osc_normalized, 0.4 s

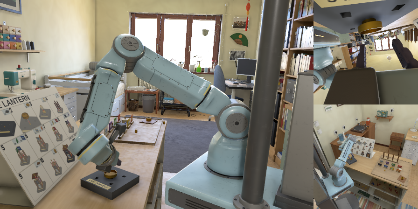R 335 259 73, 23 -78 -58, 96 28 1, 55. Base. Camera -179 821 413, 54 -82 -19, -83 -56 4

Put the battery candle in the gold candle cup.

[0.325, -0.408, 0.089, 0.221, 0.037, -0.354, -0.54, 0.000, 0.000, 0.000]
